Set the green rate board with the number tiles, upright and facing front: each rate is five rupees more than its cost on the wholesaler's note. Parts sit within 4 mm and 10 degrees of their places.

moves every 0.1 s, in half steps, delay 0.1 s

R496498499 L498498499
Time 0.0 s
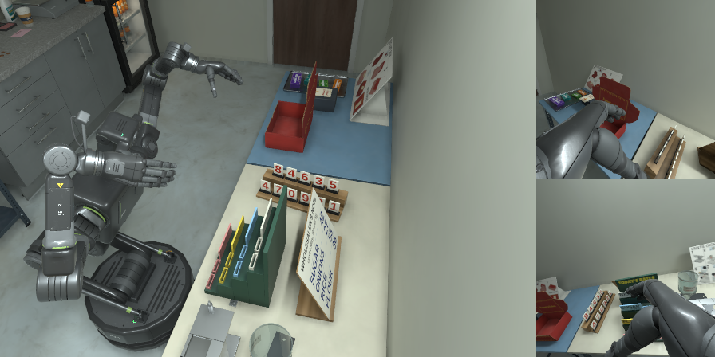C544 R421664436538560571589497454096t515488623i521606624m504606625r487607622l472604602e369702371 L459683561552567447422512439096t515512623i521394624m504394625r487393622l472396602e374704618

R496494499 L496494499
R494486500e505492503 L494486500e494488500
R491476502501500498500e507484506 L492474500501500498500e485474502
R489466501e503474505 L491464502e481458503
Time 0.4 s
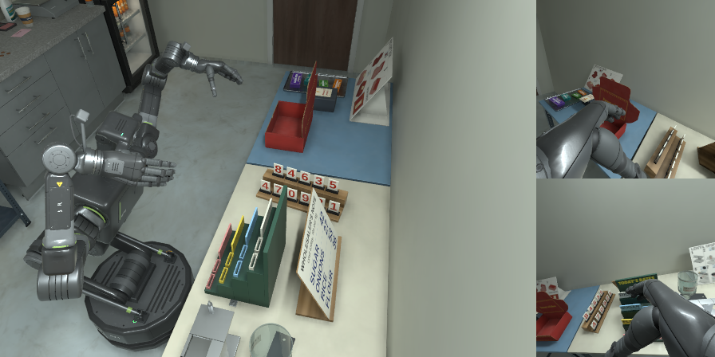C544 R421663436538560571589497455096t515488623i521606624m504606625r487607622l472604602e369702372 L459682561551567447422512439096t515512623i521394624m504394625r487393622l472396602e374703618

R491458502e497464505 L491458502e479448503
R494450500498500499500e496456507 L494448500e479438501
R496442499e497450512 L496442499e478430498
R496440499e497448512 L498438499498500499500e478428496
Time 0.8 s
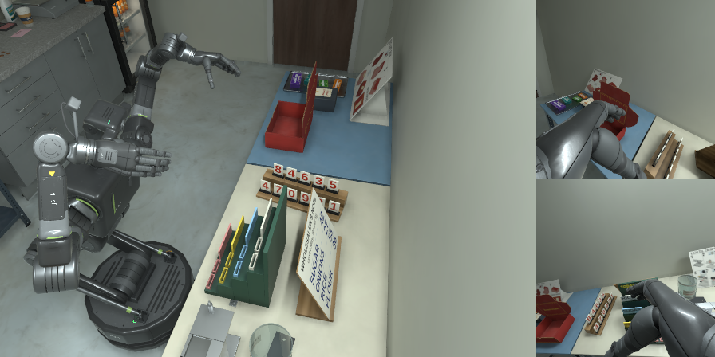C544 R420654436538560570589496455096t515488623i521606624m504606625r487607622l472604602e369695373 L458673561552567447422513439096t515512623i521394624m504394625r487393622l472396602e370694618

R498446499e494452509 L498446499e480434499
R498448499e492454506 L498448499e482436499
R500452500e492456506 L498452499e484438500
R501450498e492456506 L500450500e484436498
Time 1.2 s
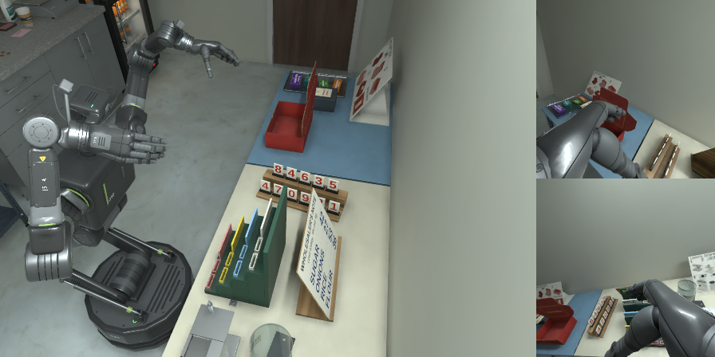C544 R419644436538560570589496455096t515488623i521606624m504606625r487607622l472604602e368685375 L458663561552567446422512439096t515512623i521394624m504394625r487393622l472396602e366680618

R501456498e491460504 L501454498e486440498
R501456498e491460504 L501456498e488442499
R501454498e493458504 L499454498e488442499
R501452498e494456507 L500450500e488440499
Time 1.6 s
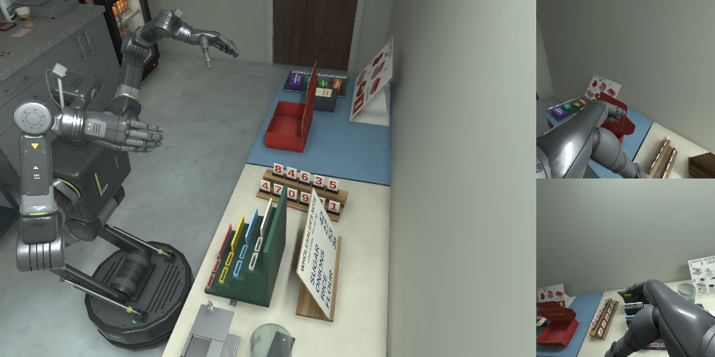C544 R419634436538560570589496455096t515488623i521606624m504606625r487607622l472604602e366675377 L458653561552567447422512439096t515512623i521394624m504394625r487393622l472396602e363666617

R500452500e493456504 L501450498e488440499
R501454498e495456505 L502454499e490440497
R502454499e495458505 L501456498e492442498
R503452497e495456505 L502452499e492442498
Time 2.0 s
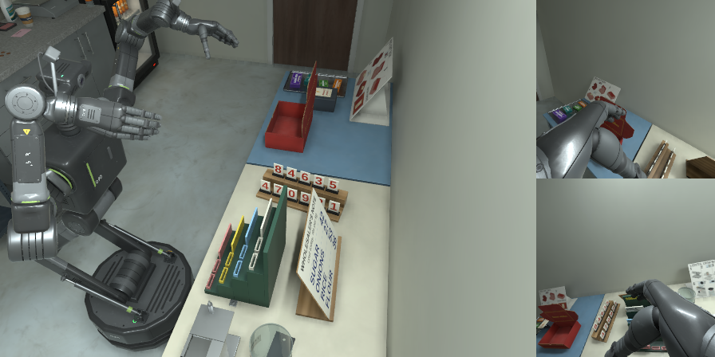C544 R419626436538560570589496455096t515488623i521606624m504606625r487607622l472604602e365668378 L458645561552567446422512439096t515512623i521394624m504394625r487393622l472396602e361657617

R502452499e497456505 L501452498e493442496
R502454499e497458505 L502452499502500501500e495444497
R502456499e498460506 L502454499e495446497
R503458497e497460503 L502456499e496450499
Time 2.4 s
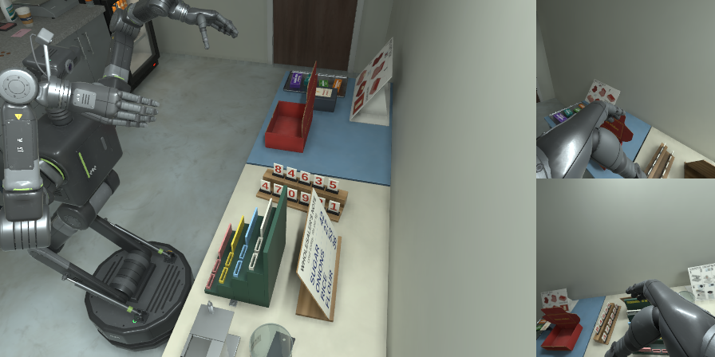C544 R420617436538560570589496455096t515488623i521606624m504606625r487607622l472604602e365660379 L458636561552567447422512439096t515512623i521394624m504394625r487393622l472396602e360646616

R503456497e499460504 L501456498e494448498
R502454499502500501500e501458504 L501456498e496448499
R502454499e503456505 L502454499e497446497
R502454499e501456504 L503454497e499446498
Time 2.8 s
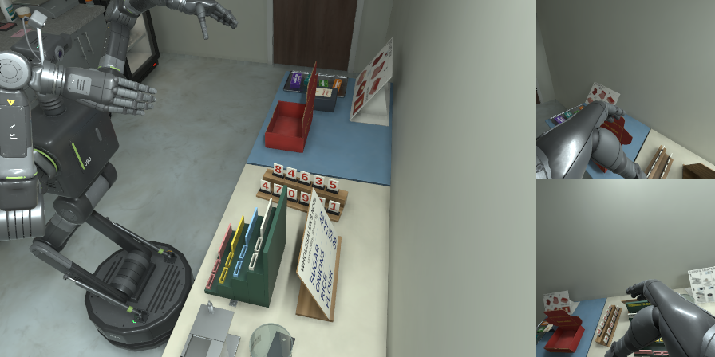C544 R420608436538560571589497455096t515488623i521606624m504606625r487607622l472604602e365652380 L458628561552567447422512439096t515512623i521394624m504394625r487393622l472396602e359636616

R503454497e503456505 L503452497e499446498
R502454499e505458505 L503454497e499448498
R501456498e507458506 L502454499e498450499
R502462499e505462503 L501460498e499454502
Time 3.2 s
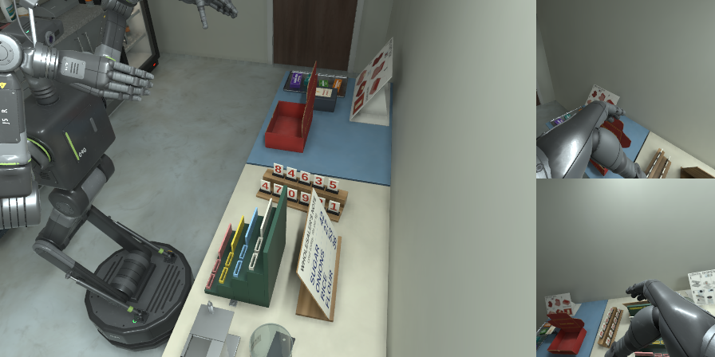C544 R421599436538560571589497455096t515488623i521606624m504606625r487607622l472604602e365643381 L459619561552567447422512439096t515512623i521394624m504394625r487393622l472396602e358625616

R501470498e506470500 L501468498e499460504
R501478498e508480502 L501478498e499472502
R501488498499500502500e507490504 L500488500499500502500
Re507496506 L500496500
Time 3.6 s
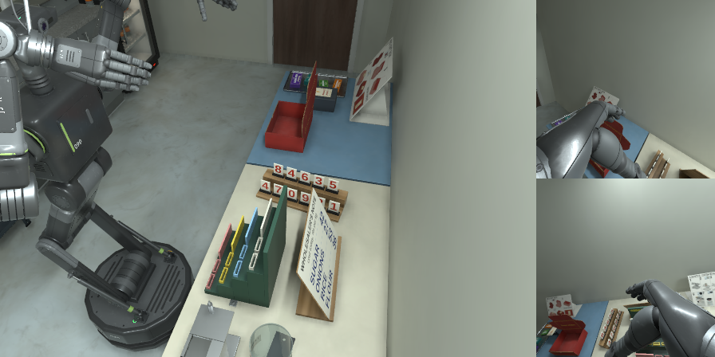C544 R421594436538560571589497455096t515488623i521606624m504606625r487607622l472604602e366638381 L459613561552567447422512439096t515512623i521394624m504394625r487393622l472396602e358617616

hold
hold
hold
hold
B502497500
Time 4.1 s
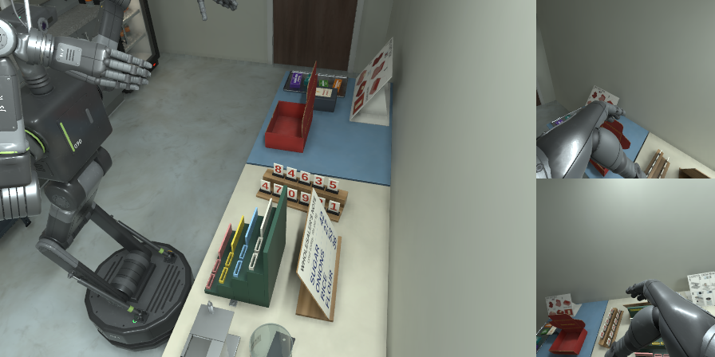C544 R421594436538560570589497455096t515488623i521606624m504606625r487607622l472604602e367637382 L459613561551567447422512439096t515512623i521394624m504394625r487393622l472396602e358617616

B507490499
B514481499
B520471498
B525463497
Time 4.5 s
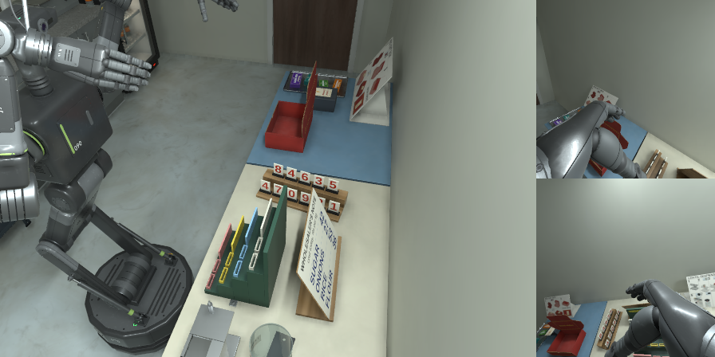C544 R422593432538560570589497454096t515488623i521606624m504606625r487607622l472604602e369637377 L461613557551567446421511439096t515512623i521394624m504394625r487393622l472396602e360617612

B531455497
B534451497
B537446496
B539444496
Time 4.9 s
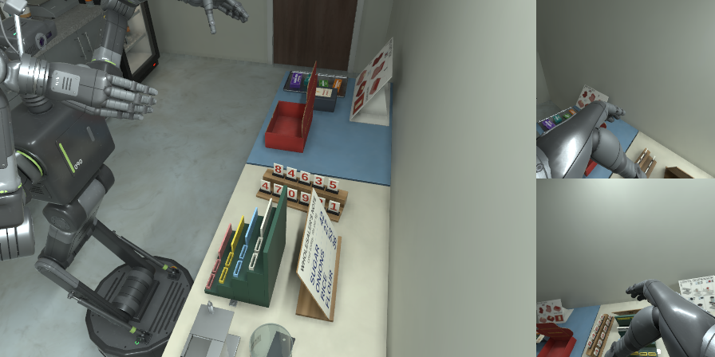C544 R431594407539560570588497453096t515488623i521606624m504606625r487607622l472604602e375638357 L470613532551568446421512440096t515512623i521394624m504394625r487393622l472396602e369616591

B540442496
B539443496
B537446496
B534450497
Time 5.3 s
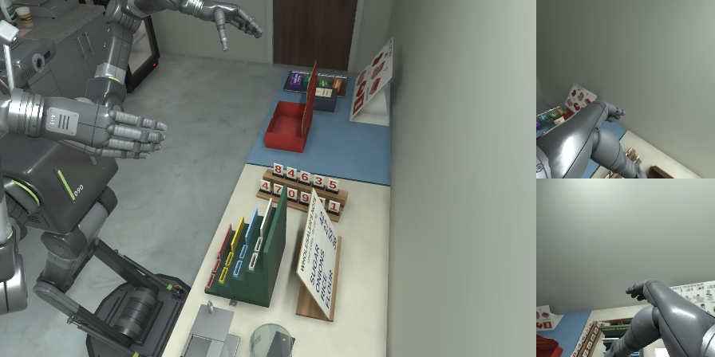C544 R440594379539560570588497452096t515488623i521606624m504606625r487607622l472604602e384637329 L481613503550567446420512441096t515512623i521394624m504394625r487393622l472396602e380617564

B531455497
B526463497
B521470498
B514479499
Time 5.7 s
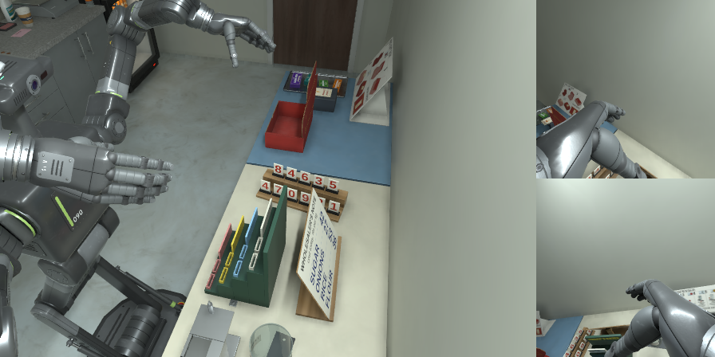C544 R447594357540560570588498452096t515488623i521606624m504606625r487607622l472604602e390637308 L489613481550568446420512442096t515512623i521394624m504394625r487393622l472396602e388617542

B508489499
hold
hold
hold
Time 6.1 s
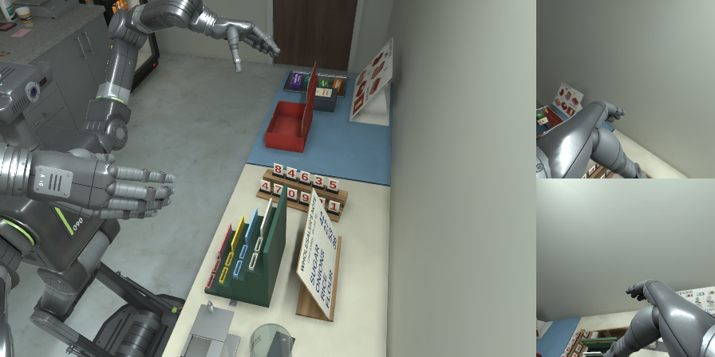C544 R448594353540560569587497452096t515488623i521606624m504606625r487607622l472604602e392637301 L490613477549568445420512442096t515512623i521394624m504394625r487393622l472396602e391617536

R501500498
hold
hold
hold
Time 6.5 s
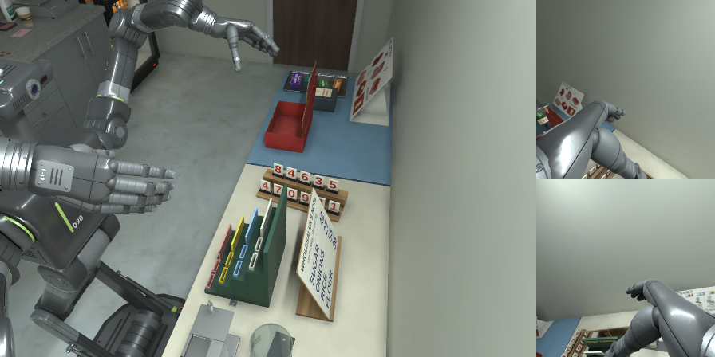C544 R448594353540560569587497452096t515488623i521606624m504606625r487607622l472604602e392637301 L490613477549567445420512442096t515512623i521394624m504394625r487393622l472396602e391617536

hold
hold
hold
Li499500500m500507500r500502500
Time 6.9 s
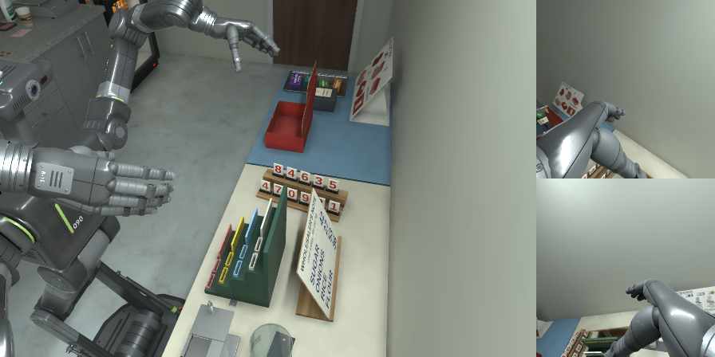C544 R448594353540560569587497452096t515488623i521606624m504606625r487607622l472604602e392637301 L490613477549567445420512442096t515512623i521394624m504394625r487393622l472396602e391617536

Li497500500m500533494r500520501l501508504
Li495500500m501555473r501551487l503537506
Li495500500m502550457r502562457l507561486
Lm502527461r502541448l506553460
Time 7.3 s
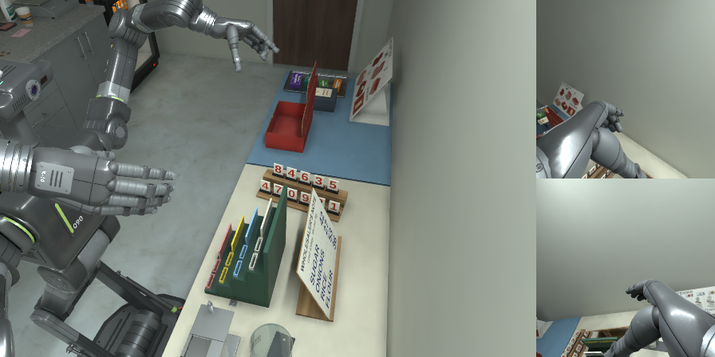C544 R448594353540560569587497452096t515488623i521606624m504606625r487607622l472604602e392637301 L490613477549567445420512442079t515512623i517395624m505441609r488433616l474422609e391617536

Lr502514463l504526456
Lm500502493r501501487l500503474
Lm500500495l500500492
Lr500500496l501499495
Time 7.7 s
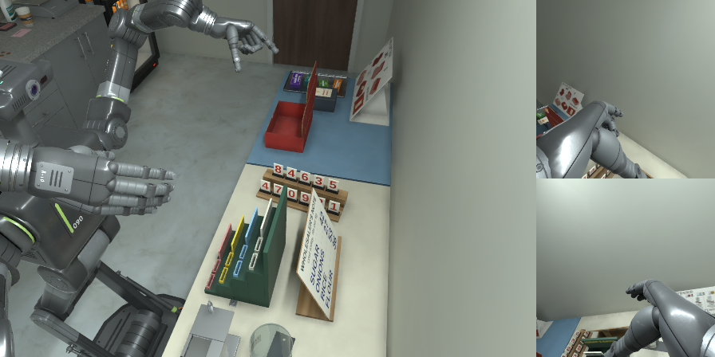C544 R448594354540560569587497452096t515488623i521606624m504606625r487607622l472604602e392637301 L490613477549567445420512442071t515512623i515395624m506457578r490460570l478461564e391617536

hold
L499500502r500500498l500499497
L502504517500498500500
L505512536502494501500
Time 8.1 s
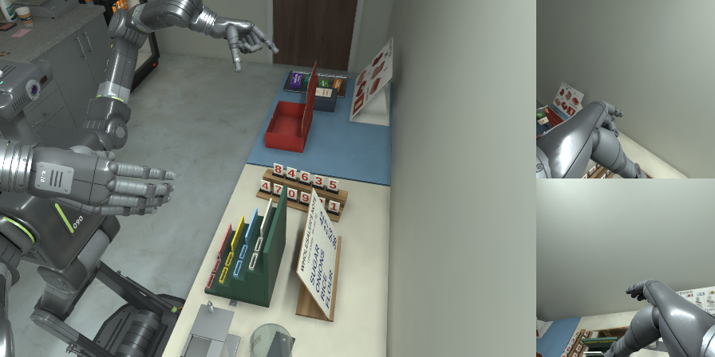C544 R448594353540560569587497452096t515488623i521606624m504606625r487607622l472604602e392637301 L490613478550567445420512442072t515512623i515395624m506456575r490460566l479461560e391617536

L510520558502490501500r500499500
L511530577504486501500e487536526
L513544592504486501500e486544529
L515558601506484502500
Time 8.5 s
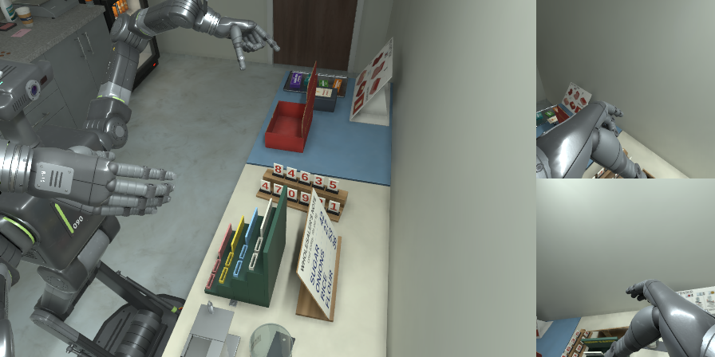C544 R448594353540560569587497452096t515488623i521606624m504606625r487607622l472604602e392637301 L492618490553569450424512436072t515512623i515395624m506456575r490460566l479461559e390622539

L519574604507484504500
L521588596508486508500
L524602583510490511500
L527612565512494511500
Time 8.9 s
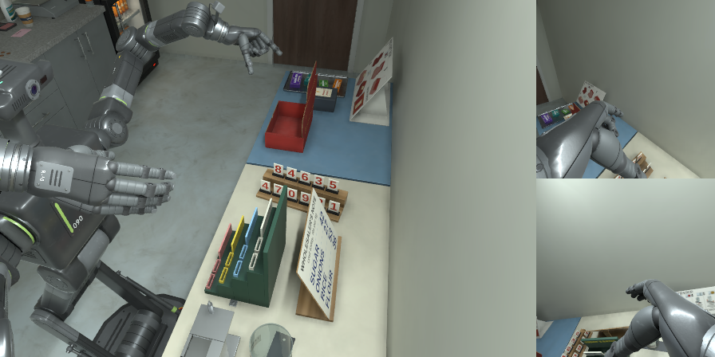C544 R448594354540560569587497452096t515488623i521606624m504606625r487607622l472604602e392637301 L496633510555572457429512430072t515512623i515395624m506456575r490460566l479461559e389636546

L530620543513496512500e527582517
L532620519517500513500e541586511
L537616493519506513500e555584502
L539606469522512512500e559572495
